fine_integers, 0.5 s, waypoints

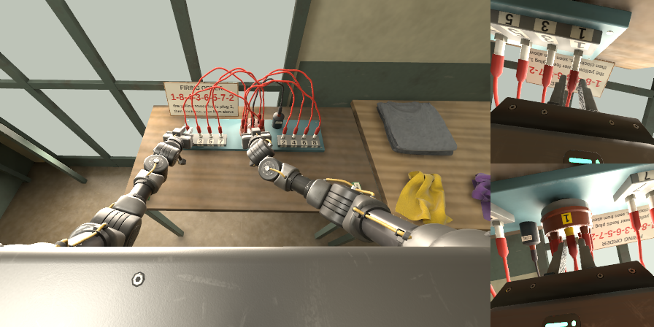R 676 -34 123, 86 10 -50, -11 99 0, 24. L 705 258 98, 90 -13 -42, 15 99 0, 24. Base. Head 0 60. Camera 116 0 817, 50 0 -87, 0 -100 0
67600,-3372,12254,-1155,20967,677,2369,70532,25770,9750,1501,19995,-896,2373,0,0,0,-11,10477

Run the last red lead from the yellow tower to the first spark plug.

62501,-4586,14417,-1163,20944,668,4037,65352,26397,11655,1499,20020,-898,4036,0,0,-1,-5,10474
